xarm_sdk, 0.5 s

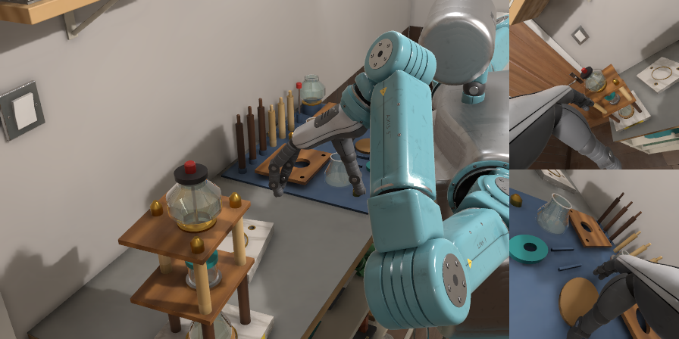R 258 -601 43, 0 0 -100, 99 16 0, 96, tips 15 -12 123, 24 105 124, 6 106 125. L 341 269 401, 0 0 -100, -100 0 0, 96, tips 15 12 123, 21 -106 124, 4 -106 125. Base. Camera 280 1045 878, 17 -85 -50, -98 -17 -6
right.set_servo_cartesian([257.9, -601.2, 42.5, 180.0, 0.1, 99.2])
right.set_gripper_position(850)
right.move_thumb(15.1, -12.0, 123.1)
right.move_index(24.0, 105.4, 124.3)
right.move_middle(6.0, 106.3, 125.3)
left.set_servo_cartesian([340.8, 268.8, 401.2, 179.9, -0.1, -89.9])
left.set_gripper_position(850)
left.move_thumb(15.2, 12.0, 123.1)
left.move_index(21.2, -105.7, 124.2)
left.move_middle(4.1, -106.2, 125.3)
base.move(0.0, 0.0, 0.0)

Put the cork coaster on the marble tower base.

right.set_servo_cartesian([257.3, -601.1, 24.7, 180.0, 0.1, 99.2])
right.set_gripper_position(833)
right.move_thumb(15.1, -8.0, 124.1)
right.move_index(24.0, 97.5, 125.3)
right.move_middle(6.0, 101.3, 125.3)
